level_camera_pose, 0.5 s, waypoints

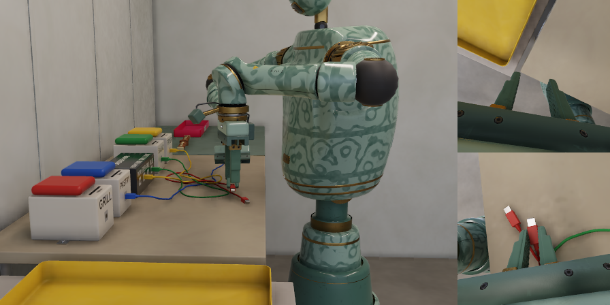R 10 396 1600, 1 86 -50, -100 1 0, 14. L 7 259 1133, -1 100 0, -20 0 98, 42. Base. Camera 443, 0 18 98, 100 0 0
R503599650501586450400501500014 L502565533499600500480500598042 B500500500

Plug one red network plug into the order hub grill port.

R484589664474587458416501555000
